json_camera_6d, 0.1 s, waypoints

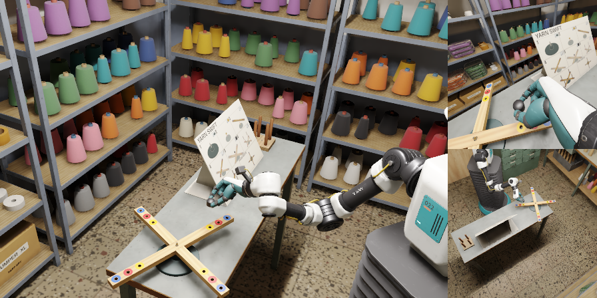R -38 176 1395, -72 66 21, -25 -53 81, 11, tips 16 29 124, 15 64 125, 7 45 62, -10 43 56, -22 42 51. Base. Camera 1044, 6 -85 -52
{"arm": {"position": [-0.038, 0.176, 1.395], "rotation": [-0.645, -0.537, -0.543, -0.246, -0.527, 0.813], "gripper": 0.011, "thumb": [0.016, 0.029, 0.124], "index": [0.015, 0.064, 0.125], "middle": [0.007, 0.045, 0.062], "ring": [-0.010, 0.043, 0.056], "little": [-0.022, 0.042, 0.051]}, "base": [0.000, 0.000, 0.000]}

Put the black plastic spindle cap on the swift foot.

{"arm": {"position": [-0.037, 0.175, 1.395], "rotation": [-0.648, -0.538, -0.539, -0.250, -0.519, 0.818], "gripper": 0.000, "thumb": [0.019, 0.056, 0.113], "index": [0.020, 0.037, 0.114], "middle": [0.007, 0.045, 0.062], "ring": [-0.011, 0.043, 0.056], "little": [-0.021, 0.041, 0.051]}, "base": [0.018, 0.019, 0.105]}
